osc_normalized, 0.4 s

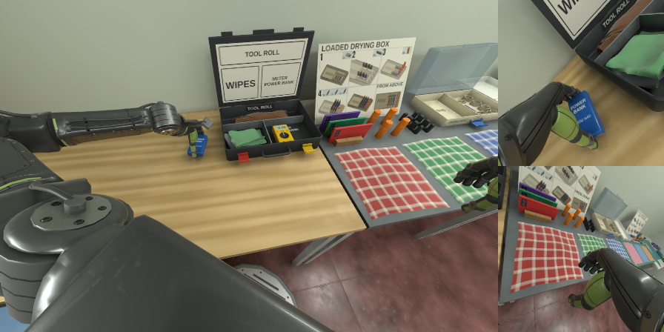R 484 -301 162, 3 0 -100, 100 -1 3, 60, tips 15 9 124, 21 85 125, 4 84 125, -13 85 122, -28 86 109. L 414 428 33, 1 0 -100, -90 -43 -1, 96, tips 15 9 124, 21 -106 124, 4 -103 126, -13 -103 122, -28 -100 105. Base. Head 28 52. Camera 87 36 506, 54 29 -79, 47 -88 0

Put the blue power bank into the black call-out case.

[0.000, 0.000, 0.000, 0.000, 0.000, 0.000, -0.26, 0.000, 0.000, 0.000, 0.000, 0.000, 0.000, 0.000, 0.000, 0.000, 0.000, 0.000, 0.000, 0.000, 0.000, 0.000, 0.003, -0.008, 0.051, 0.000, 0.000, 0.000, -0.73, -0.009, 0.004, -0.005, 0.003, 0.008, -0.005, 0.000, 0.000, 0.000, 0.005, 0.008, 0.000, 0.000, 0.000, 0.000, 0.000, 0.000, 0.000, 0.000, 0.000]
